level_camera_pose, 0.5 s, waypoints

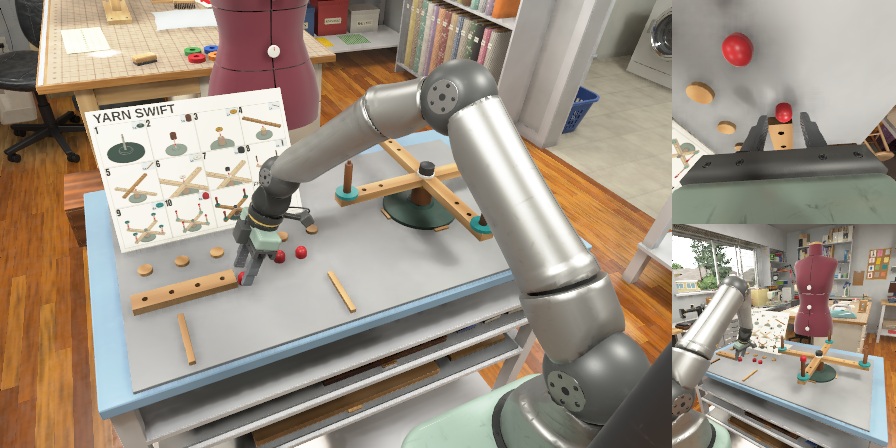R -156 676 687, -34 93 -16, 42 0 -91, 46. Base. Camera 714, 3 62 78, 100 -5 0
R461669422466593484542500409046 B500500500

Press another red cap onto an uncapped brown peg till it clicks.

R461673422466593484542500409000
